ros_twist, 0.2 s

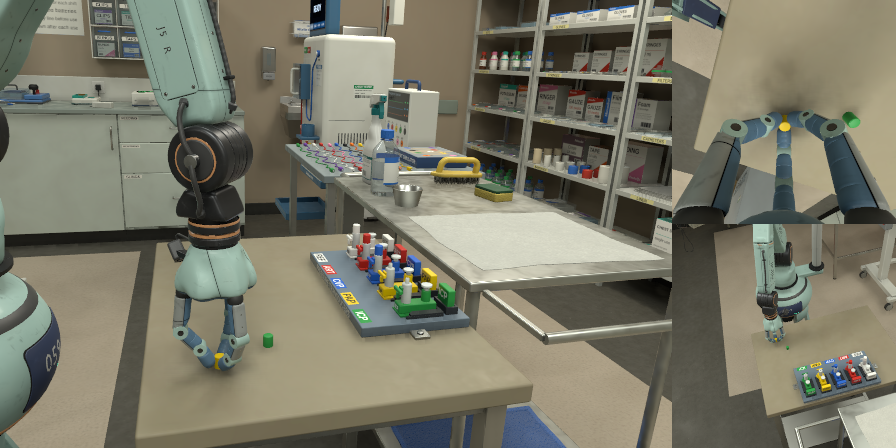R 296 -124 17, 1 0 -100, 100 0 1, 8, tips 0 -11 147, 11 6 147, -11 6 146. Base. Camera 262 -757 374, 26 92 -28, 96 -26 4

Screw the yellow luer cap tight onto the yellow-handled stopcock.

twist: {linear: {x: 0.000, y: 0.000, z: 0.025}, angular: {x: 0.00, y: 0.00, z: 0.00}}
gripper: {position: 0.000}
thumb: {thumb_x: 0.000, thumb_y: 0.000, thumb_z: 0.000}
index: {index_x: 0.000, index_y: 0.000, index_z: 0.000}
middle: {middle_x: 0.000, middle_y: 0.000, middle_z: 0.000}
cmd_vel: {linear: {x: 0.000, y: 0.000}, angular: {z: 0.00}}
